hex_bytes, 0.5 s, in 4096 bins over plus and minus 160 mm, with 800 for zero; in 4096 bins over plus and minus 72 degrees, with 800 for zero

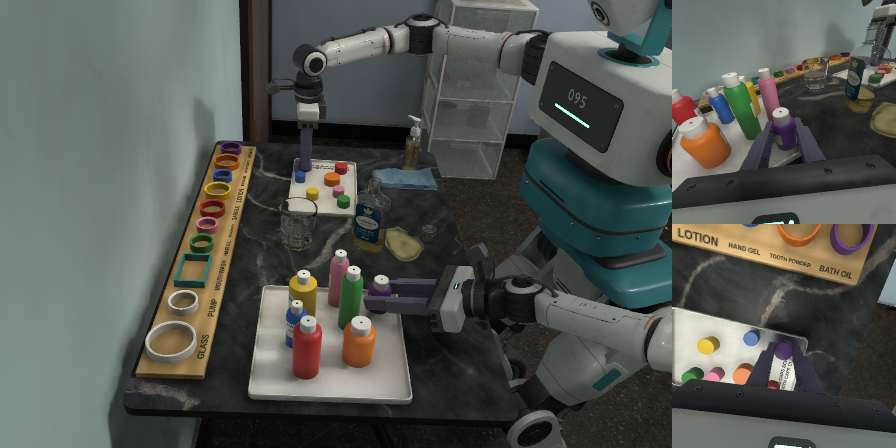R -32 683 1271, 0 100 0, -8 0 100, 33. L 118 677 770, -86 34 37, 40 0 92, 38. Base. Camera 710, 4 56 82, 100 -7 0

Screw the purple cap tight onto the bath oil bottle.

7F57A46F88007FF7E4D458B27FB7B5800800800C89800800800
